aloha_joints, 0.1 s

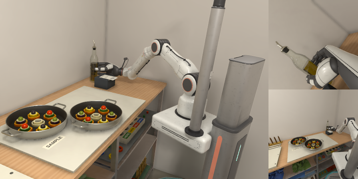R joints 14 62 73 101 74 -74, 896 54 112, 29 96 0, 96 -29 0, 54, tips 22 29 176, 30 104 178, 6 104 178, -18 103 173, -39 101 155. Torso joints 530. Base. Camera -501 1053 599, 65 -68 -35, -70 -71 8
[0.236, 1.088, 1.269, 1.757, 1.288, -1.287, 0.39, 0.022, 0.029, 0.176, 0.030, 0.104, 0.178, 0.006, 0.104, 0.178, -0.018, 0.103, 0.173, -0.039, 0.101, 0.155, 0.530, 0.000, 0.000, 0.000]

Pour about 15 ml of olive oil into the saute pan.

[0.236, 1.087, 1.268, 1.757, 1.288, -1.285, 0.29, 0.024, 0.069, 0.164, 0.030, 0.081, 0.172, 0.006, 0.092, 0.174, -0.018, 0.097, 0.172, -0.039, 0.101, 0.155, 0.530, 0.000, 0.000, 0.000]
